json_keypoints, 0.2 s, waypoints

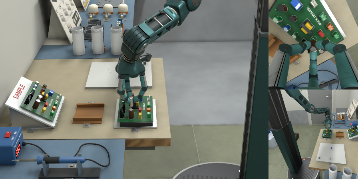R 358 321 68, 0 0 -100, -46 89 0, 13, tips 0 -15 152, 12 7 152, -13 7 152. Base. Camera 115 1655 749, 15 -89 -43, -99 -16 -2
{"arm": {"points": [358.9, 321.2, 187.7, 365.9, 306.2, 67.8, 350.9, 335.2, 67.7], "thumb": [0.0, -14.7, 151.5], "index": [12.5, 7.2, 151.8], "middle": [-12.8, 7.4, 151.9]}, "base": [0.0, 0.0, 0.000]}

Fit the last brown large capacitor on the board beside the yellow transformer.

{"arm": {"points": [358.2, 322.8, 173.8, 362.5, 313.8, 53.8, 353.0, 331.5, 53.8], "thumb": [0.0, -5.5, 147.3], "index": [1.5, -0.8, 145.7], "middle": [-0.8, -1.6, 144.9]}}
